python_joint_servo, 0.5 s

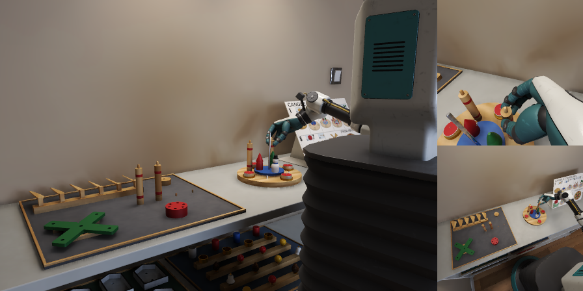R joints 19 37 92 69 -66 19, 548 -315 942, 5 67 -74, 100 -8 0, 11, tips 14 34 123, 25 60 126, 6 61 126, -9 40 58, -21 40 53. Torso joints 377. Base. Camera -259 782 1205, 70 -69 -20, -70 -71 0
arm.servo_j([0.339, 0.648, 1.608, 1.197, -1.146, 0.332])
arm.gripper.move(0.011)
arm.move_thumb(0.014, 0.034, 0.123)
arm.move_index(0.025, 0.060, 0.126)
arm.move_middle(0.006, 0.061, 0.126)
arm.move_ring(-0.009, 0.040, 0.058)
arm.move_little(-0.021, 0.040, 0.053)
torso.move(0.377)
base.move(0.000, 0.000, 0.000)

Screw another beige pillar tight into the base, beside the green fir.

arm.servo_j([0.167, 0.561, 1.840, 0.697, -1.009, 0.866])
arm.gripper.move(0.000)
arm.move_thumb(0.019, 0.060, 0.112)
arm.move_index(0.021, 0.043, 0.119)
arm.move_middle(0.005, 0.045, 0.117)
arm.move_ring(-0.010, 0.041, 0.057)
arm.move_little(-0.021, 0.041, 0.051)
base.move(0.000, 0.000, -0.001)
